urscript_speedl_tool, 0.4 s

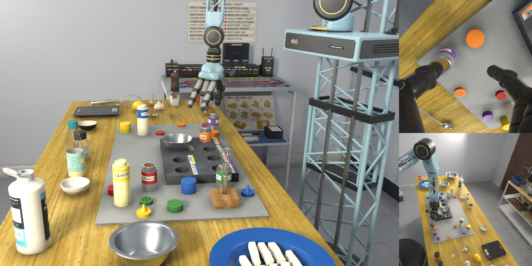R 61 413 1670, 0 100 -1, -53 -1 -85, 71, tips 0 -48 175, 30 124 158, 0 46 176, -30 124 157. Base. Camera 1455, 1 31 95, 100 -2 0

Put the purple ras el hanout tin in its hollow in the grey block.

speedl(in_tool([-0.042, -0.096, 0.077, 0.01, 0.01, 0.33]), a=5)
rq_move(137)
set_thumb([0.000, 0.000, 0.000])
set_index([0.000, 0.003, -0.003])
set_middle([0.000, 0.000, 0.000])
set_ring([0.000, 0.000, 0.000])
set_base([0.000, 0.000, 0.000])
